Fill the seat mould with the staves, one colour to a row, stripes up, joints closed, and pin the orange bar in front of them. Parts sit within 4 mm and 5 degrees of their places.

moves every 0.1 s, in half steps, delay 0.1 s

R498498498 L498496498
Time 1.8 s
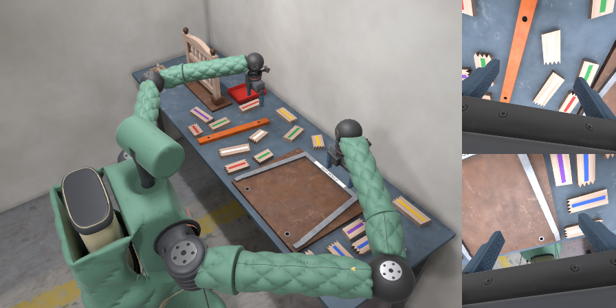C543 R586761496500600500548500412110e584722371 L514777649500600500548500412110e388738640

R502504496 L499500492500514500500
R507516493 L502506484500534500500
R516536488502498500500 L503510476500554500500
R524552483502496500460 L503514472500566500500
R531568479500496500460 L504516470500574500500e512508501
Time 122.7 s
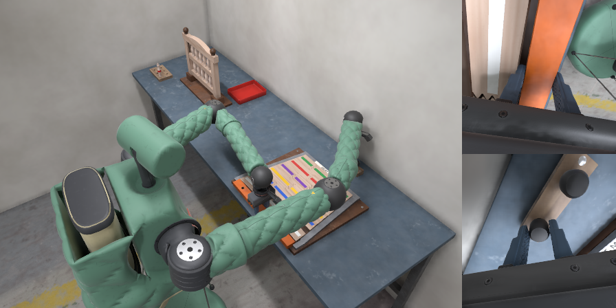C543 R620820585500600499478499402026e569753469 L514825509500600500415500448045e460770621

R498494496 L500494498
R498480496 L498472498
R498462496 L491450493
R498440496 L461458473
R495428491 L433480456e511502493
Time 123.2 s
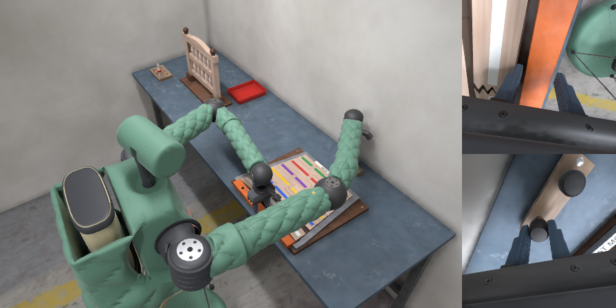C543 R620816585500600499478499402026e569751468 L513820508500600500415500448048e461767621

R477436471 L435502456e509512495
R456456444 L455518469
R447480423 L482532486
R438492414 L500536498
R435500416 L517524510
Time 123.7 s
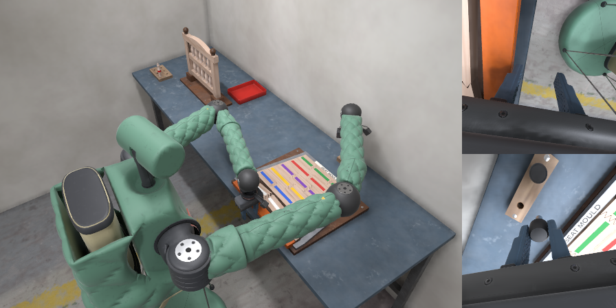C543 R613804575501600500478500402026e578745452 L501822501500600500415500448048e464770619

R432500413 L524508515
R434498414 L524500515
R434500412 L523498513
R434500414 L517498510
R436500414 L511498505
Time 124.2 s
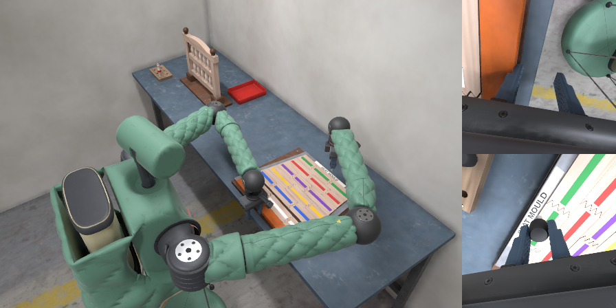C543 R595804553501600500478500402026e586746426 L506825504500600500415500448047e461771620

R435500416
R435500416e508502430 L502496500
R434500414 L495492495e500496502
R434498414 L489484493
R434498414 L491464495
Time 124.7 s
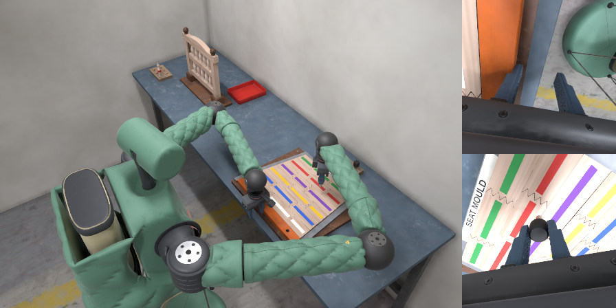C543 R578805530501600499478500402026e589745405 L507825505500600500415499448048e461771621

R434504414 L489452509
R433500416 L480446552
R433500416 L464452597
R431500417 L451462621
R433498420 L449470627500500500527
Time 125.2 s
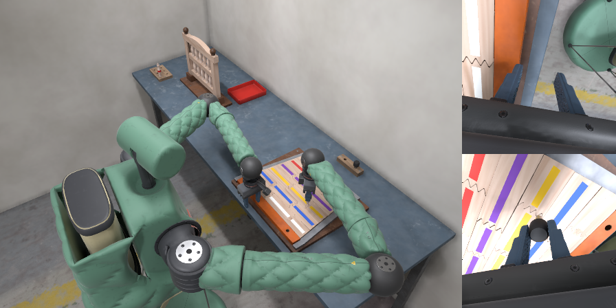C543 R561805507500600500478500402026e588745385 L503814515500600500415500448048e449763628

R437500422 L451474629e329464548
R441504423 L453474629
R448506429 L453474623
R451506436 L453474627
R463504451e492506469 L453474625
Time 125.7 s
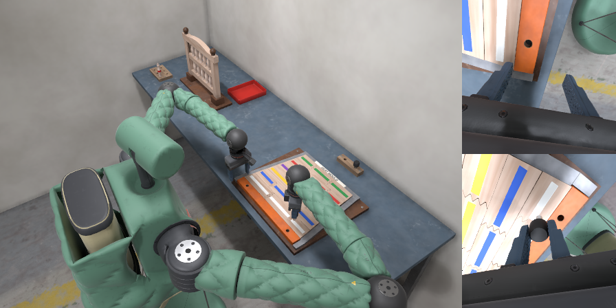C543 R544806486500600500478500402026e585747366 L488806553500600499415500448075e393752640

R476502465e495498475 L453472629
R488500482e497502492 L453472623
Re500508496 L453474621
L458474614
R498500498 L462480604
